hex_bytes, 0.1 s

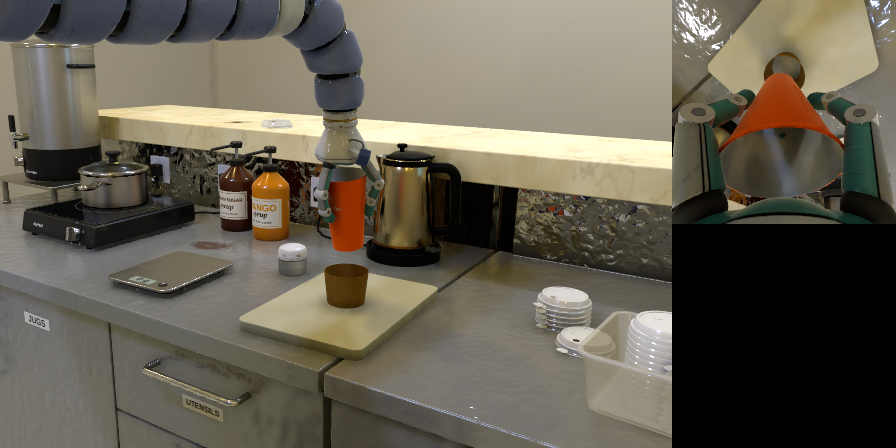R 16 265 1131, 4 99 11, -99 3 12, 65, tips 0 -44 146, 32 19 146, -34 19 146. Camera 463, 0 25 97, 100 -1 0

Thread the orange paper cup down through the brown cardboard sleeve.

80F80784E800800800A59800800800800800800800800800
